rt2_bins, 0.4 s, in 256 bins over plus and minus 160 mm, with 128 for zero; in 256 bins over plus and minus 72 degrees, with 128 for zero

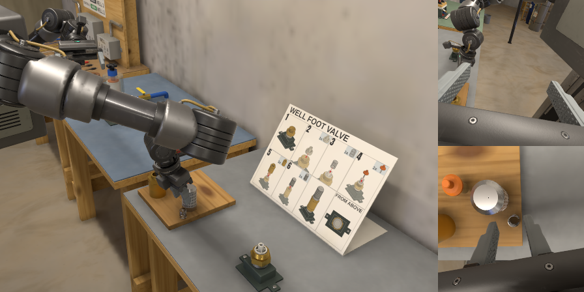R 449 -244 872, 32 1 -95, 4 -100 1, 37. L 358 119 1190, -34 -92 -22, -94 34 4, 110. Camera -145 -1073 1601, 58 66 -48, 75 -66 2

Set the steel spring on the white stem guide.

0 128 129 123 128 128 129 170 128 128 128 128 128 128 0
